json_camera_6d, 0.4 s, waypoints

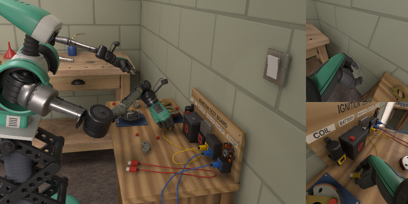R 82 109 1337, 36 67 65, 46 49 -75, 3, tips 5 34 123, 16 60 126, 7 45 63, -10 43 56, -22 42 51. L -125 -179 1721, 65 76 6, -31 33 -89, 15, tips 14 -26 124, 15 -68 125, 7 -43 74, -10 -41 66, -22 -39 60. Base. Camera 598, 3 -93 -36
{"right": {"position": [0.082, 0.109, 1.337], "rotation": [0.816, -0.562, 0.132, 0.455, 0.485, -0.747], "gripper": 0.003, "thumb": [0.005, 0.034, 0.123], "index": [0.016, 0.060, 0.126], "middle": [0.007, 0.045, 0.063], "ring": [-0.010, 0.043, 0.056], "little": [-0.022, 0.042, 0.051]}, "left": {"position": [-0.125, -0.179, 1.721], "rotation": [0.694, -0.565, -0.446, -0.306, 0.330, -0.893], "gripper": 0.015, "thumb": [0.014, -0.026, 0.124], "index": [0.015, -0.068, 0.125], "middle": [0.007, -0.043, 0.074], "ring": [-0.010, -0.041, 0.066], "little": [-0.022, -0.039, 0.060]}, "base": [0.000, 0.000, 0.000]}

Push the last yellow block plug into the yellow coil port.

{"right": {"position": [0.082, 0.110, 1.337], "rotation": [0.817, -0.562, 0.133, 0.455, 0.485, -0.747], "gripper": 0.000, "thumb": [0.012, 0.040, 0.122], "index": [0.017, 0.053, 0.124], "middle": [0.006, 0.045, 0.065], "ring": [-0.010, 0.043, 0.057], "little": [-0.021, 0.041, 0.052]}, "left": {"position": [-0.125, -0.179, 1.721], "rotation": [0.698, -0.563, -0.442, -0.299, 0.332, -0.895], "gripper": 0.015, "thumb": [0.014, -0.026, 0.124], "index": [0.015, -0.068, 0.125], "middle": [0.007, -0.044, 0.074], "ring": [-0.010, -0.041, 0.066], "little": [-0.021, -0.039, 0.060]}, "base": [0.000, 0.000, 0.000]}
